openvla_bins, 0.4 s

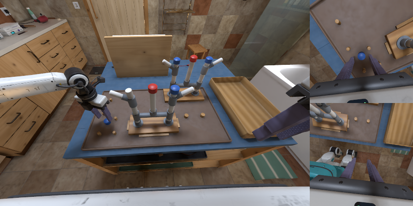R 282 75 250, 0 64 76, 100 -4 3, 45. L -275 78 564, 0 64 77, 96 22 -19, 59. Base. Head -2 50. Camera 543, 0 -64 -77

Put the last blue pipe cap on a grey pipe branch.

128 128 128 128 128 128 89 128 130 131 128 128 128 117 128 128 128 128 128
